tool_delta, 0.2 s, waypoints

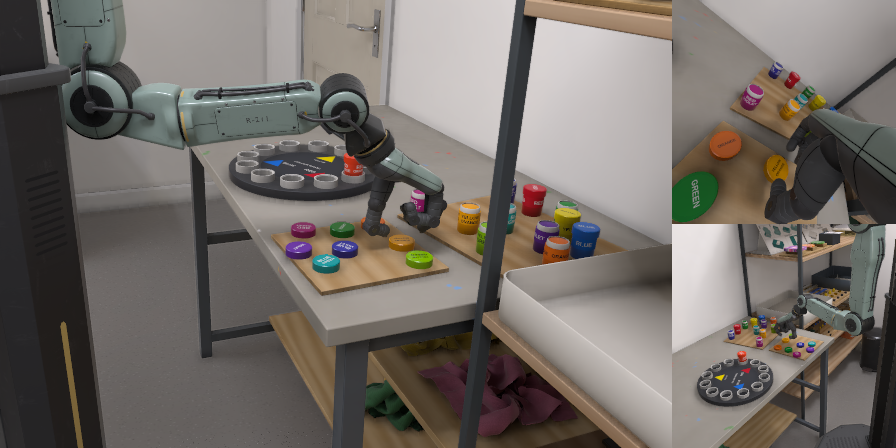R 127 442 1022, 0 100 0, 94 0 34, 32, tips 22 21 130, 21 91 132, 8 52 90, -13 48 80. Base. Camera 1273, 1 39 92, 100 -3 0

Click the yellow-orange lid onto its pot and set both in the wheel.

R500499508500500500501t500500500i500500500m500500500r500500499 B500500500
